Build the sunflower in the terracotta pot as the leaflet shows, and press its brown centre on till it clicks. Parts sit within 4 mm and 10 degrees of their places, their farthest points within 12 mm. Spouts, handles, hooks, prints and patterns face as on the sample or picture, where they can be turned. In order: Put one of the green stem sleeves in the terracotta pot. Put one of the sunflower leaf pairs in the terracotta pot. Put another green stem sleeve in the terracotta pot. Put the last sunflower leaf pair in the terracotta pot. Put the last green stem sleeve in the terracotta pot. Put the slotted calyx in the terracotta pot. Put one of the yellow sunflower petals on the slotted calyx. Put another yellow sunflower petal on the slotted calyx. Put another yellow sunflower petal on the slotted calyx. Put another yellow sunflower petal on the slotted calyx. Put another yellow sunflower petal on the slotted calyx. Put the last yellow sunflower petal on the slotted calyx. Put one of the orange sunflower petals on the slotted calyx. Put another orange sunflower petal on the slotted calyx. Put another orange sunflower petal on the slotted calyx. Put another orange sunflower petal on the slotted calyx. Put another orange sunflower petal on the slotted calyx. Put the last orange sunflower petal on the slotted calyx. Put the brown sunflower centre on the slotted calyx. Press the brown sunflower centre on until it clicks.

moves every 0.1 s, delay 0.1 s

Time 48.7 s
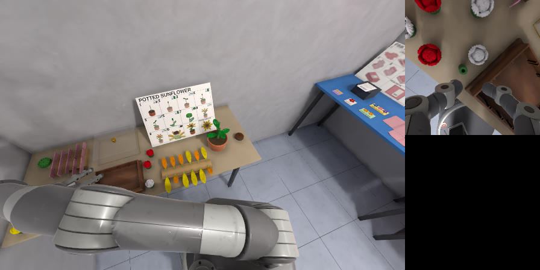C554 R364679296502598521542480589031t500472676i530625657m500526678r470625657e454579265

R498502499
R500499500
hold
R500501501
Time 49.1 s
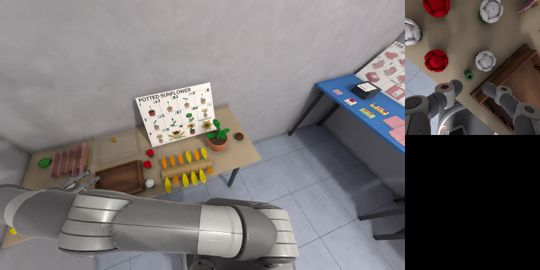C554 R361682294501597522541479589031t500472676i530625657m500526678r470625657e453583265

R500508503
R499515505
R499519504
R500519502
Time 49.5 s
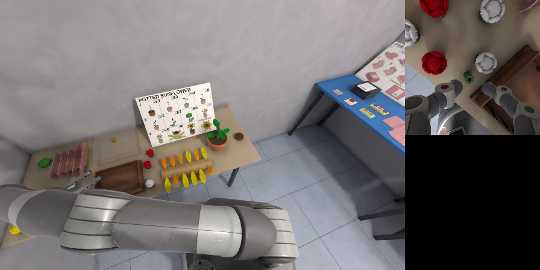C554 R360685295500598522541480589031t500472676i530625657m500526678r470625657e452585266

R500516500
R501514500
R500508500
hold
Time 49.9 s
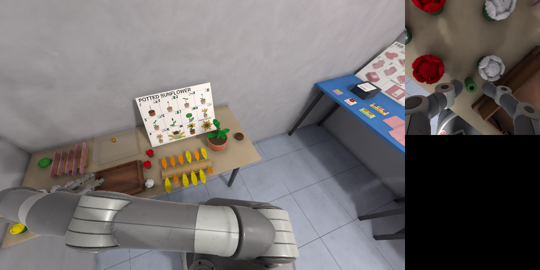C554 R360692296501598522541480589031t500472676i530625657m500526678r470625657e451589266

hold
hold
Rt500505499m500496500
Rt500506499
Rt500506500m500496500
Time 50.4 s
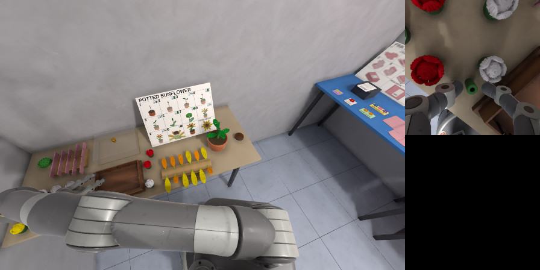C554 R360694296500598522541480589029t500472676i530625657m500525678r470625657e451589266

Rt500505500m500496500
Rt500504500m500496500
Rt500503500m500496500
Rt500502499m500497499r500499501
Rt500505498i500497503m500493497r500494505
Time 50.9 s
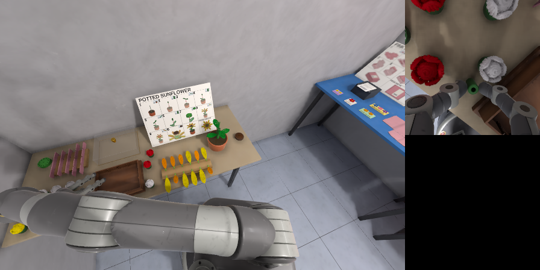C554 R360693296500598522541480589017t500479676i530625657m500520678r470625657e451589266

R501498500t500507497i500492507m500489496r500493506
R501490500i500491508r500492506
R504480502t500507498i500490508r500492506
R514472508i500492506m500491497r500492506
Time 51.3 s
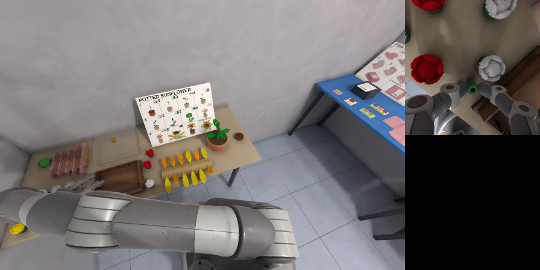C554 R360692296500598522541480589014t500480675i530618663m500517677r470618662e451588266

R526469514500501500500i500494505r500492505
R537471519i500496503r500492505
R542475522500501500500i500497502r500492505
R544479524500502499500r500492505
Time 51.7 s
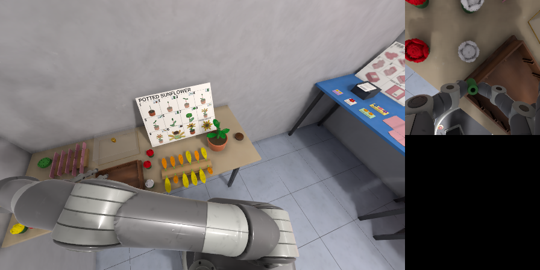C554 R370680302500598522542480589014t500481675i530610669m500517677r470608669e458571267

R545481525r500492505
R546483525500501499500r500493504
R546484524500502499500
R547486524
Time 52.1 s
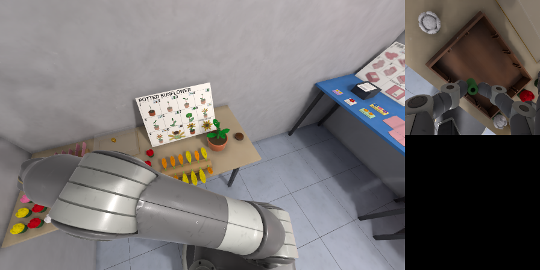C554 R390671312500598522543480588013t500481675i530608670m500517677r470599675e471553271

R546487524i500499501r500499500
R546487525500502499500
R546487525
R547487525i500500499r500498500
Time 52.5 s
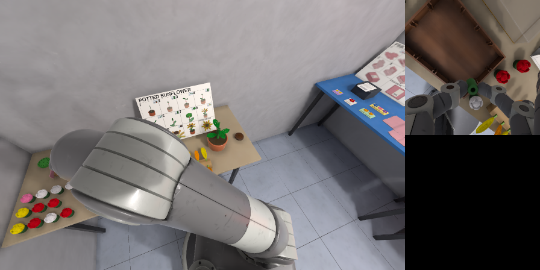C554 R411665323501598522545480587013t500481675i530607671m500517677r470596676e484542274

R547487524501501500500
R547488525501502500500
R547488525500502499500
R546488524
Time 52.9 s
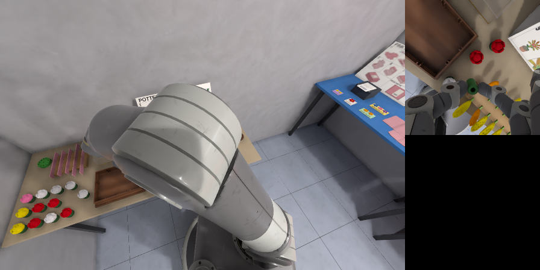C554 R431660335501597523547479586013t500481675i530602674m500517677r470594676e497533276

R547488524500502499500
R547488524
R547488524500502499500
R547488524
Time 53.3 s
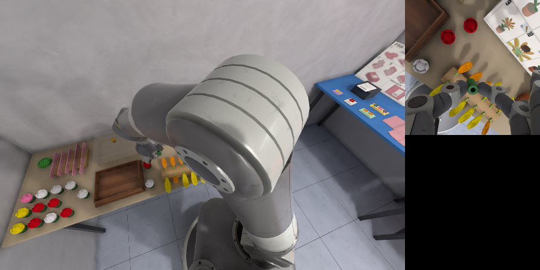C554 R452654345502597523548479585013t500481675i530602674m500517677r470594676e510528278

R547488524
R547488524500501500500
R547488524500502500500
R546488524
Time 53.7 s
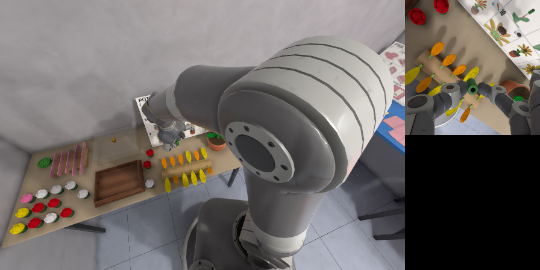C554 R473649356502597522550480584013t500481675i530602674m500517677r470594676e522524278

R547488524500501499500
R547488524500501499500
R547488525
R546488525500501499500
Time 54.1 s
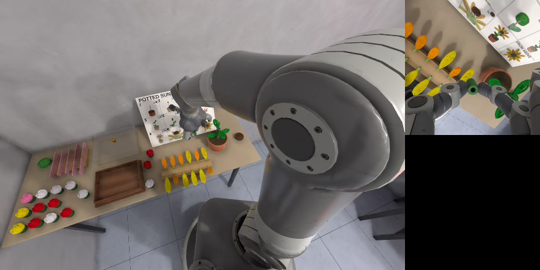C554 R493644367502597522551480583013t500481675i530602674m500517677r470594676e530523278

R546489525
R545490524500501500500
R543492523
R534495518501501499500
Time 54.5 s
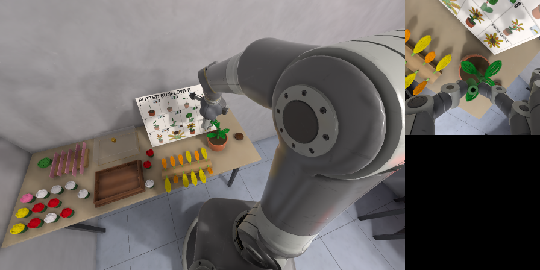C554 R514639378503598522552480583013t500481675i530602674m500517677r470594676e533523280

R523499512
R511500506
hold
hold
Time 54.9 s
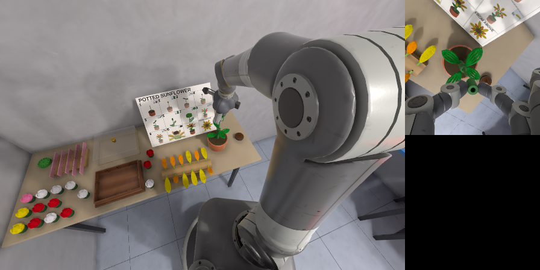C554 R525638384503597522553479582013t500481675i530602674m500517677r470594676e534523282

R499500500
hold
hold
R495505499
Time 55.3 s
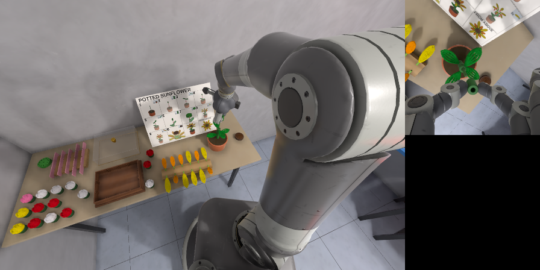C554 R525638384504597523553479582013t500481675i530602674m500517677r470594676e533523282

R491509499
R493510500
R498509500
R501513500e492502506
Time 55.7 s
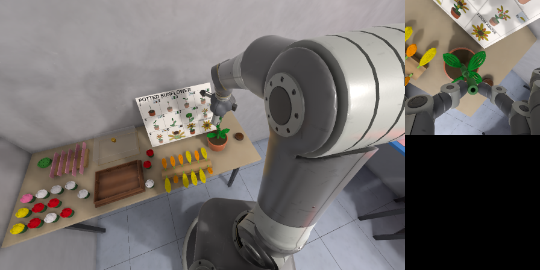C554 R522642384504597523552479582013t500481675i530602674m500517677r470594676e532524284

R500519500
R499524500
R501524500
R500520499
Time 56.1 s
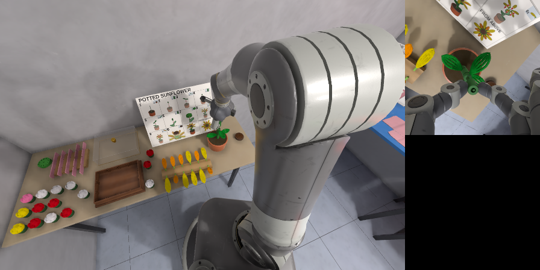C554 R522650384504597522553479582013t500481675i530602674m500518677r470594676e528525288

R500513499
R500506500
hold
hold
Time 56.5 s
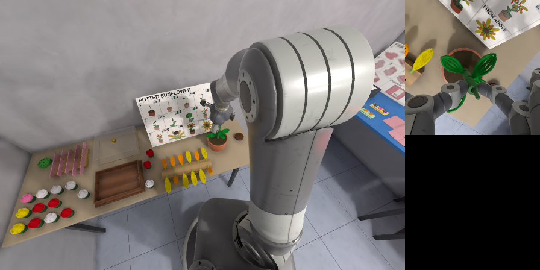C554 R522655384504597523553479582013t500481675i530602674m500518677r470594676e526526291

Rt500505498i500505497m500493498
Rt500502499i500502499m500498499
Rt500499500i500501500m500501500
Rt500498500i500499500m500502500
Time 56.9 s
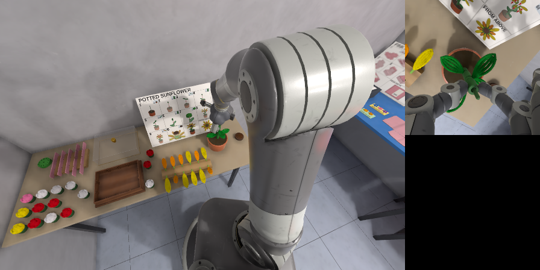C554 R522655384504597523553479582015t500481675i530603674m500519678r470594676e526526291

Rt500496500m500503500
Rt500495500m500504500
Rt500487500i500512493m500512500r500514493
Rt500480500i500516489m500519500r500517491
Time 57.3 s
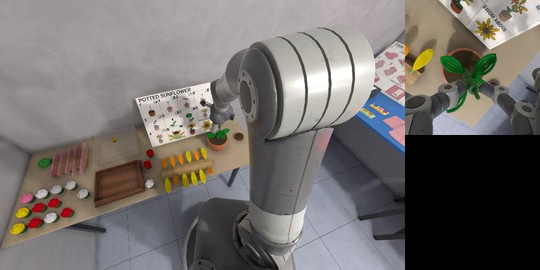C554 R522655384504597523553479582023t500476675i530602674m500523678r470595676e526526291

Rt500477500i500513491m500522500r500520488
Rr500514490
Ri500512490r500511492
Rt500495500i500510492r500508494
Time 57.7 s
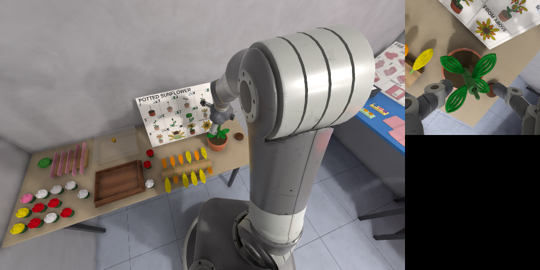C554 R522655384504597523553479582067t500455676i530615665m500545678r470617663e526526291

Ri500509492
Ri500504496r500504497
R500498500i500502498
R500488500
